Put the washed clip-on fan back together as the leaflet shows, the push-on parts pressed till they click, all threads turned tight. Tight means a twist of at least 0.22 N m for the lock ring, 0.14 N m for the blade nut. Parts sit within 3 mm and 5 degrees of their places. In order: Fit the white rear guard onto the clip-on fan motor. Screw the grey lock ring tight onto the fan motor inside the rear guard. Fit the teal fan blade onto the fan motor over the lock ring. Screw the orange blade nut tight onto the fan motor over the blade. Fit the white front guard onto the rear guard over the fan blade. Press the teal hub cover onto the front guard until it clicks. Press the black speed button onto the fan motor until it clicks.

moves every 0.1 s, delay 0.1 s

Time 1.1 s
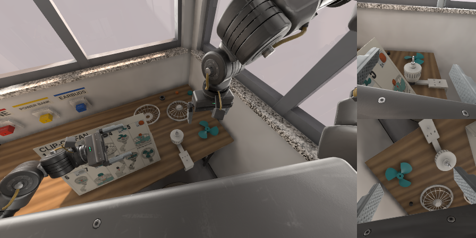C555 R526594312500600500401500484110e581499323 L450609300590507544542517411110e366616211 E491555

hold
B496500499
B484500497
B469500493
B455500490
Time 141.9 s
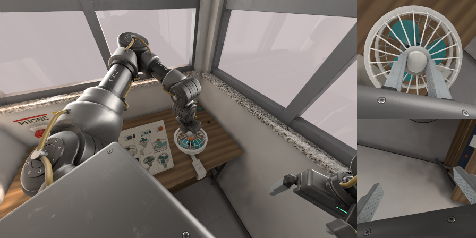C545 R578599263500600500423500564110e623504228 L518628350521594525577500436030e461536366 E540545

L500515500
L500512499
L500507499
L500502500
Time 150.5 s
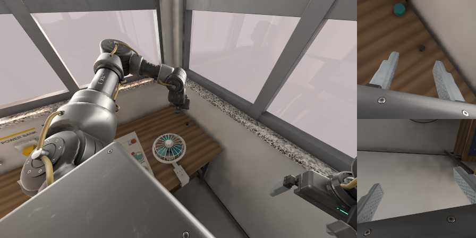C545 R578599262500600500423500564110e623504228 L506625397513582555597500477054e443540367 E540545

hold
hold
hold
hold
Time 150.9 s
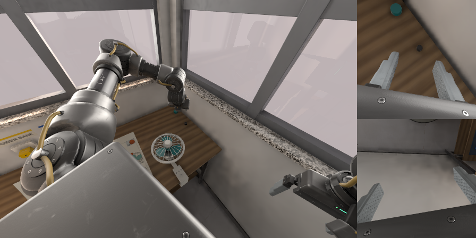C545 R578599262500600500423500564110e624504228 L506625397513582555597500477054e443540367 E540545

L499503504 B500500500
L497509511
L493519521
L490526530
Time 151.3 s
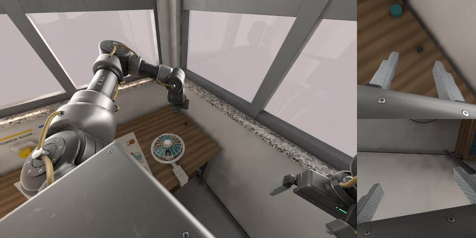C545 R578599263500600500423500564110e623504228 L505626399513582555597500477054e442541367 E540545

L488532536
L488534539
L488535541
L488535541e503521502
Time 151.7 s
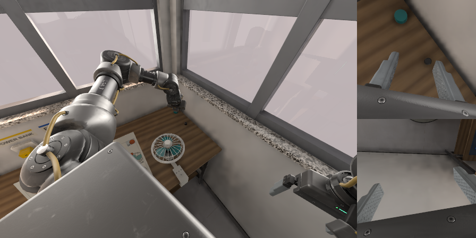C545 R578599262500600500423500564110e624504228 L501639412512583555597500477054e439550367 E540545

L488535541
L488535540e507529500
L489532537
L490528532
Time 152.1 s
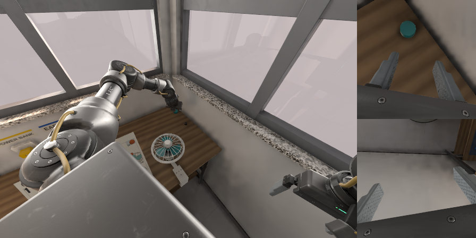C545 R578600262500600500423500564110e623504228 L496653429512583555597501477054e441560368 E540545

L494519522
L496511513
L499504506
L500501502
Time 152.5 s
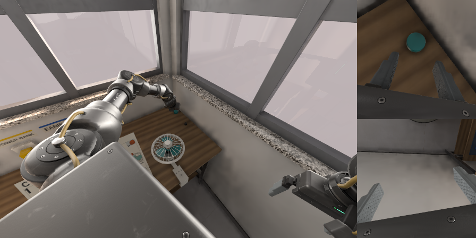C545 R578600262500600500423500564110e624504229 L493663439513583555597500477054e446568367 E540545

hold
hold
hold
hold
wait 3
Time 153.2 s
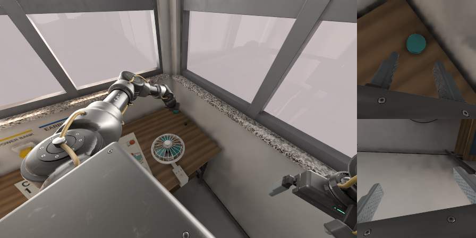C545 R578600262500600500423500564110e624504229 L493663440513582555597500477054e446569367 E540545

Re499502495 L501505505
L502512510
L504522516
L505526521
L504527519
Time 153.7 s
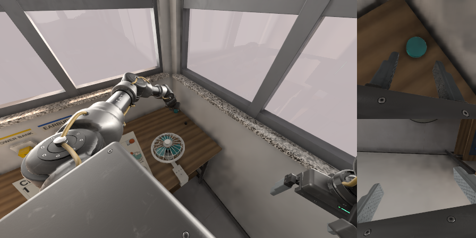C545 R578598263500600500423500564110e623503228 L494665444513582555597500477054e451572367 E540545

L503521514500500500500
L502516510
L502511508
L501506504
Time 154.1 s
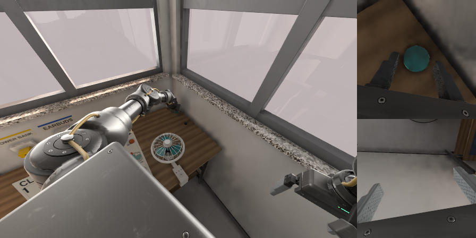C545 R578598262500600500423500564110e623503227 L495675450513583555597500477054e463584364 E540545

hold
hold
hold
L500500500500500500460
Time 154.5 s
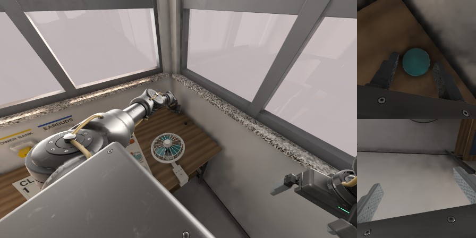C545 R578598262500600500423500564110e623503228 L495677451513583555597500477054e467587362 E540545

L500500500500500500460
L500500500500500500460
L500500500500500500460
L500500500500500500490
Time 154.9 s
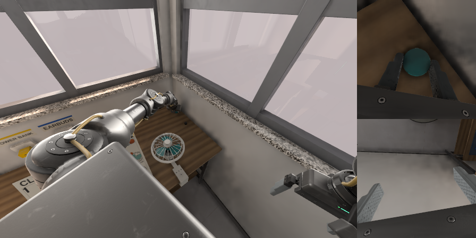C545 R578598262500600500423500564110e623503228 L495677451513583555597500477041e467587362 E540545

L500500500500500500490
L500500500500500500490
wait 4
L500493499
L500485499500501500500
L500472494500505500500
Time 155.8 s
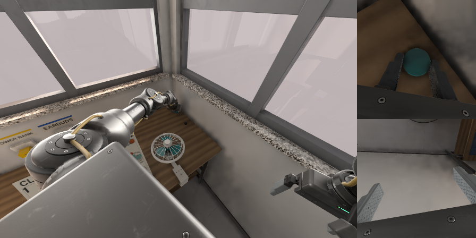C545 R578598262500600500423500564110e623503227 L495675451513583555597500477040e466586362 E540545

L501463485500511500500
L500460472500516499500
L499465459499520499500
L499473449499522500500
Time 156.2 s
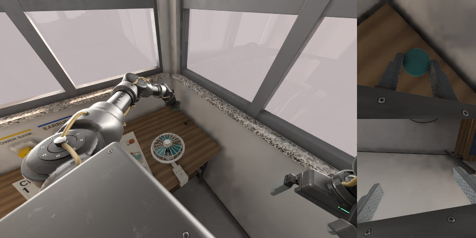C545 R578598262500600500423500564110e623503227 L496661443522582553592500461040e449571367 E540545

L499478445499524500500
L500484443499524500500
L499487443499522500500
L499491446499519500500
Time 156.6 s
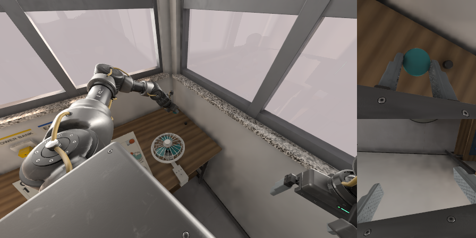C545 R578598262500600500423500564110e623503228 L495653421537583543575501434040e428560365 E540545

L498493453500515499500
L499496466500510499500
L499498479499506500500
L500499490
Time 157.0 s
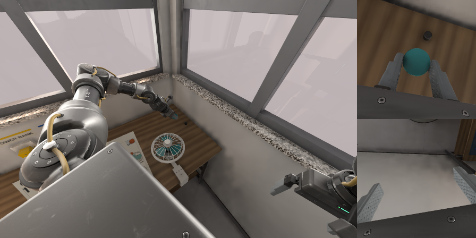C545 R578598263500600500423500564110e623503228 L495650404544582536562500422040e415558361 E540545

hold
hold
hold
B499500501
B490500509
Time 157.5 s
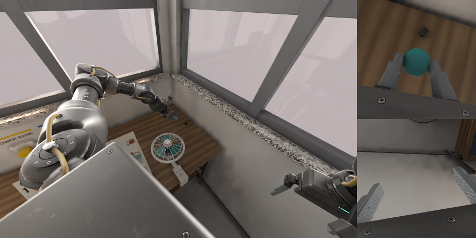C545 R578598262500600500423500564110e623503228 L494650403545583534561500421040e414558360 E540545

B475499523
R497499498 L497499498 B460499539
L493496496 B453498545
L493496495 B455498543
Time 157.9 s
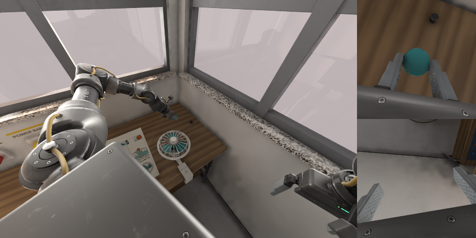C545 R578599262499600500423500564110e621503226 L493651402544583534561500421040e412558358 E540545

B465499534
B482500515
L510504504 B495500494
B501500473
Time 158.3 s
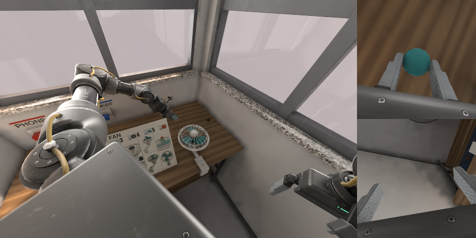C544 R579597263501600501423500564110e626503230 L495649403546582535561500421040e416558362 E540545

R504501501 L505502502 B502500457
L500498498501501500500 B501500449
B500500454
L499498498 B499500469
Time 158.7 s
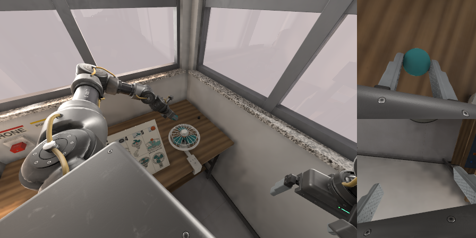C545 R578598262500600500423500564110e623503227 L495650402545583534561500420040e414558359 E540545

hold
R499501504 L497502503
hold
hold
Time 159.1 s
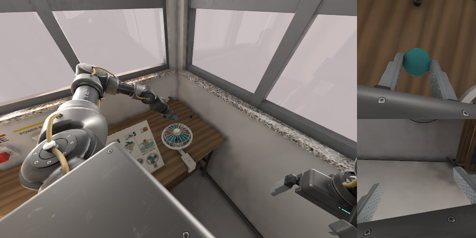C545 R578598262500600500423500564110e623503227 L494650403545583534560500420040e414558360 E540545

hold
L502498498500499500500
hold
hold
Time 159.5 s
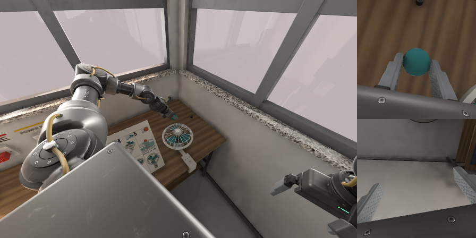C545 R578598263500600500423500564110e623503228 L494650403545582534561500420040e414558360 E540545

hold
hold
L501495496500498500500
L502489491500494500500
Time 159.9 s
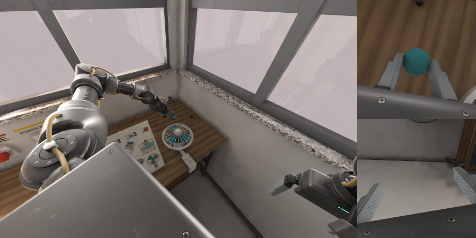C545 R578598262500600500423500564110e624503227 L495650403545582534561500421040e414558360 E540545

L504480483500488500500
L505473476500482500500
L505470471500476501500
L506470468500473501500
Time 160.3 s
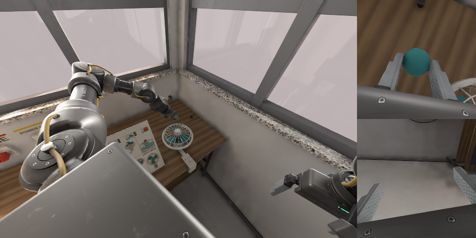C545 R578598262500600500423500564110e623503227 L496643396539582541573500431040e413555359 E540545

L507473468500472501500
L506477470500473501500
L506480472500473501500
L505483470500473501500e589461507
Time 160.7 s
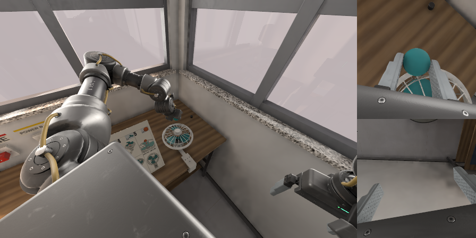C545 R578598262500600500423500564110e623503228 L498632384522583552593499462040e430547365 E540545

L505485467500473501500e598452496
L505487463500472502500e605450481
L507490456500469502500e611454466
L507496453500469502500e604463455
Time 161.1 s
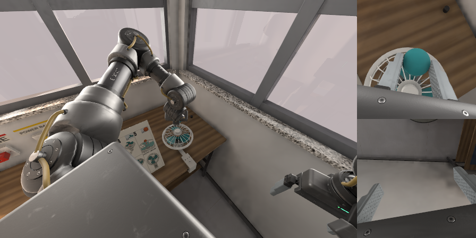C545 R578598262500600500423500564110e623503227 L500626370502583556600499498040e467530364 E540545

L506503456500473501500e581481458
L504508464500480501500e555497470
L502509476499488501500e533503481
L501507488499494500500e518501488
